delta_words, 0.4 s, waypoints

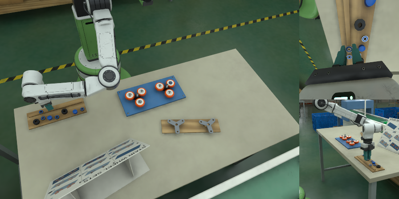R -451 985 539, 0 100 0, 51 0 -86, 21. Base. Camera 1041, 7 85 52, 100 -8 0

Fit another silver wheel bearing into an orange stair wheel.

R right 51 up 76 away 15 tipaway 0 close 21 B500500500
